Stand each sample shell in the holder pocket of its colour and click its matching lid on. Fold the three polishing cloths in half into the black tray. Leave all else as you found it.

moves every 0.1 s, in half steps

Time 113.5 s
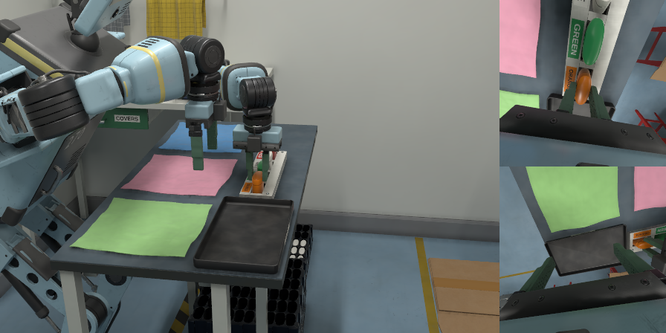C522 R470616548499600500517500599110e411572500 L498647593500600500598500479025e467599664

L500516500
L500520500
L500522500
L500522500
L500524500
hold
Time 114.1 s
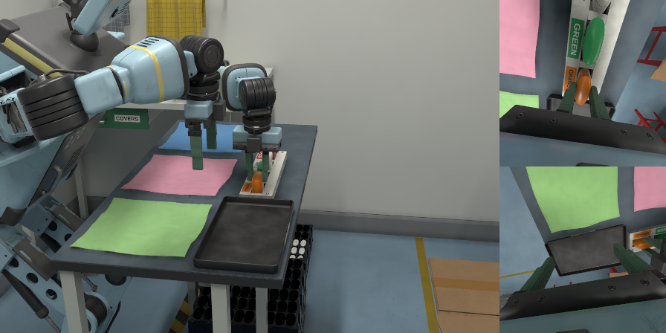C522 R469616548499600500517501599110e411572500 L498647593500600500598500479025e467600664

L500524502
L500526502
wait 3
L500518500
L500512500
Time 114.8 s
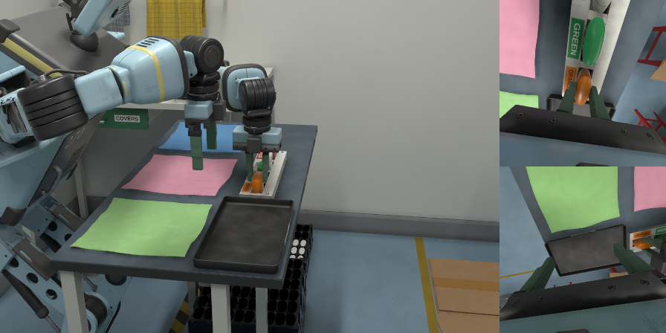C522 R469616548499600500517500599110e411572500 L498647593500600500598500479025e467600664

L500506500
L500500502
L500496502
L500492500
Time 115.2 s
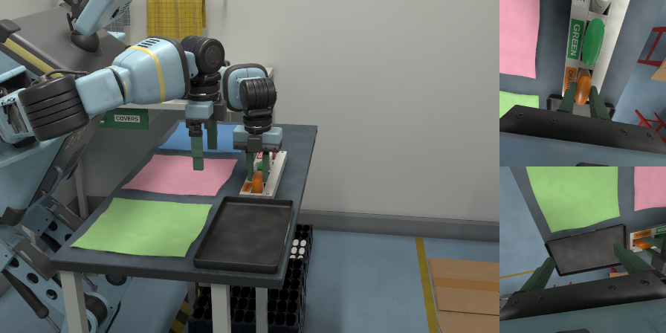C522 R470616548499600500517500599110e411572500 L498647594500600500598500479025e467600665

hold
hold
L500500500
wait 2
L500502500
L500506500500500500521
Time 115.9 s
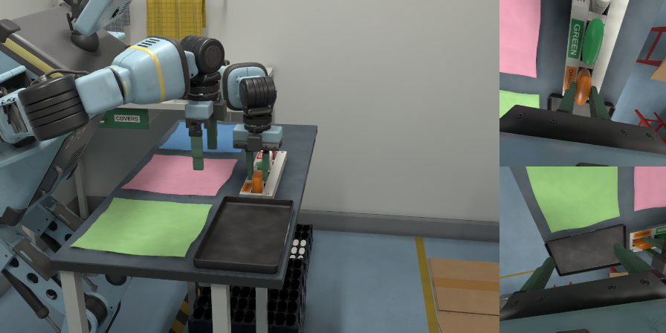C522 R470616548499600500517500599110e411572500 L498646593500600500598500479025e467599664

hold
hold
hold
hold
hold
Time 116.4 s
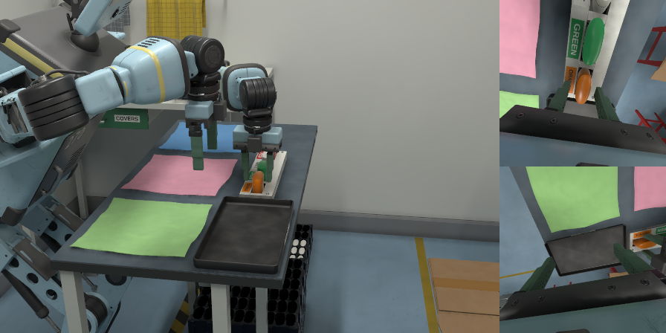C522 R470616548499600500517500599110e411572500 L498647593500600500598500479046e467600664

L500484500
L501470506500500500497
L505466528
L511472553500498500497
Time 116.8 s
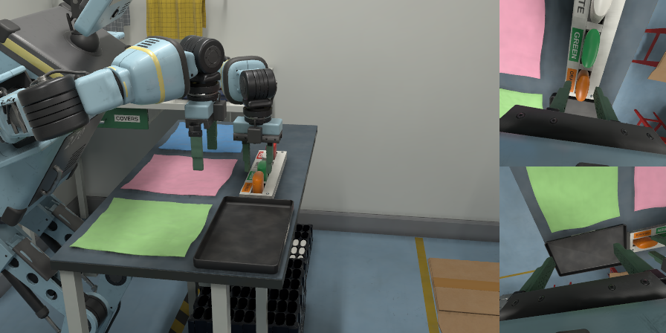C522 R470616548499600500517500599110e411572500 L498642597500600500598500479040e468598667

L517484576500496500500
L518496588500496500497e517500584
L518502597e513502592
L517500595500498500497e506506589
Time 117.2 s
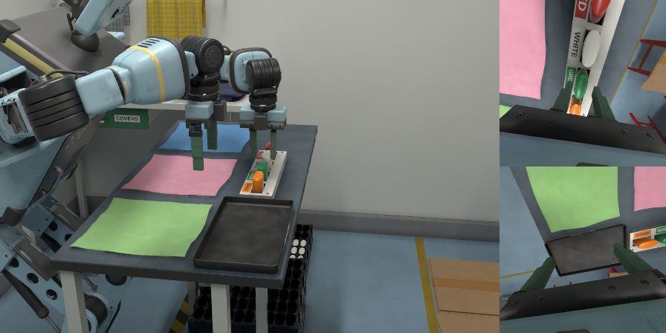C522 R470616548499600500517500599110e411572500 L502640616500600500598500481034e471597684

L516500589500496502500e500506582
L515504577500496502497e498504566
L511516551
L504524524500500500497
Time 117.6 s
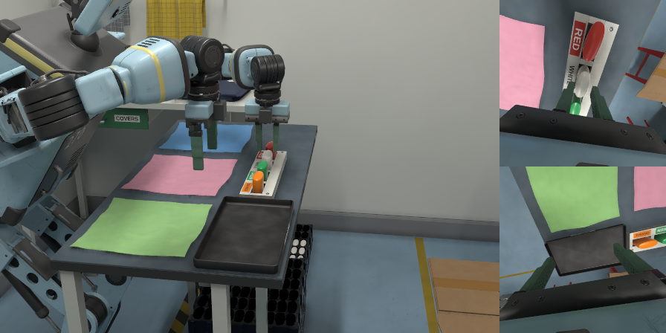C522 R470616548499600500517500599110e411572500 L505642630500600500599500483028e471599699

L502518508
L500506502500500500497
hold
L500500500500500500497
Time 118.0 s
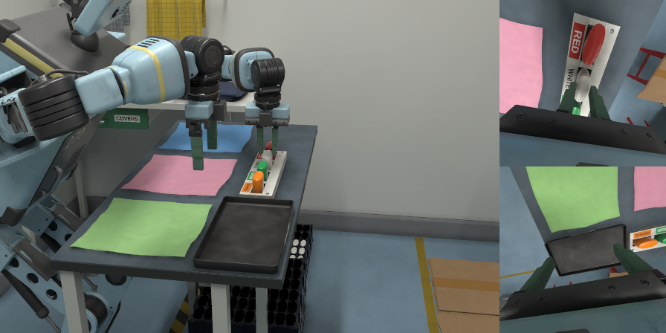C522 R470616548499600500517500599110e411572500 L505644631500600500599500483022e471600700

hold
L500500500500500500497
hold
L500500498500500500497
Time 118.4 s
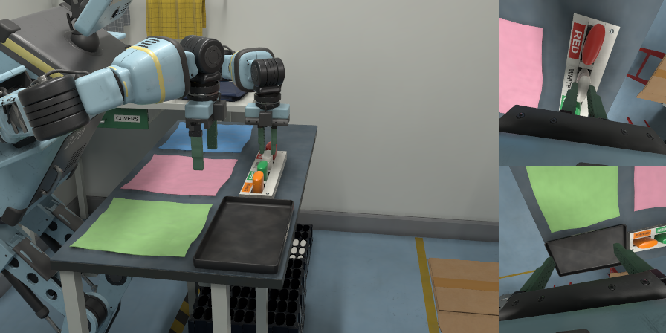C522 R470616548499600500517500599110e411572500 L505644631500600500599500483016e471600700

hold
L500502500500500500497
hold
L500502500500500500497
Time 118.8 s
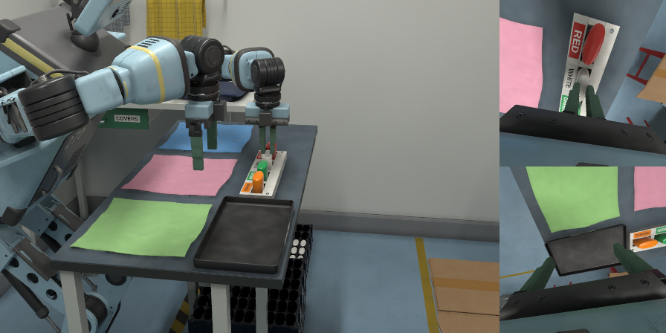C522 R470616548499600500517500599110e411572500 L505643631500600500599500483010e471600700

hold
L500502500500500500497
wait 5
L498506500
L498512500500500502495
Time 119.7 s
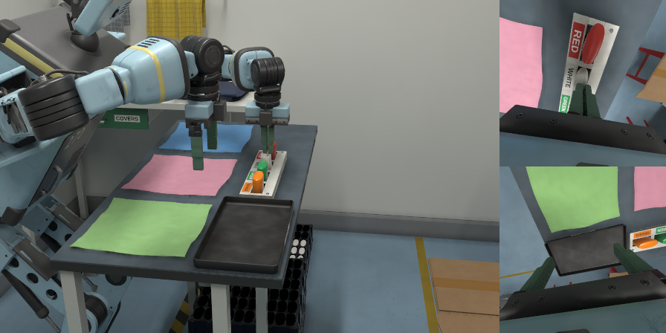C522 R470616548499600500517500599110e411572500 L505643631500600500599500483004e471600700

L498518500
L498524500
L496528501
L496530501
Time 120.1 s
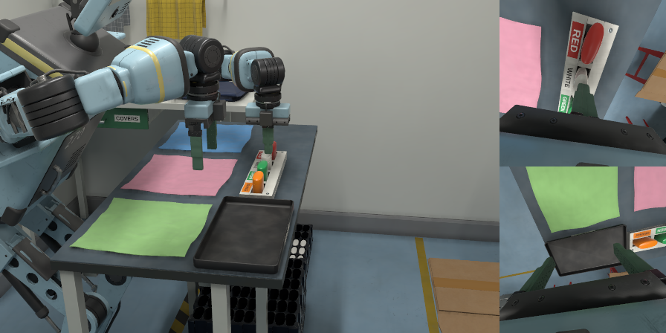C522 R469616548499600500517500599110e411572500 L506643630501600499599499483000e471600700

L496532501
hold
L494534501
hold
hold
L494536501
hold
hold
L494534501
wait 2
